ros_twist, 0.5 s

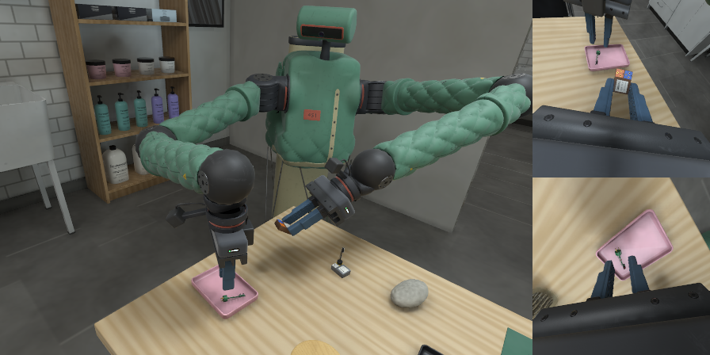R 946 -344 60, 0 0 -100, -97 -24 0, 23. L 845 -213 110, 21 -81 -54, -97 -26 0, 24. Camera 1410 -323 499, -89 8 -44, 6 100 6

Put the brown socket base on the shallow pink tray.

right_twist: {linear: {x: -0.060, y: -0.172, z: 0.093}, angular: {x: 0.00, y: 0.00, z: 0.00}}
right_gripper: {position: 0.072}
left_twist: {linear: {x: 0.021, y: -0.052, z: -0.006}, angular: {x: 0.15, y: 0.06, z: 0.05}}
left_gripper: {position: 0.000}
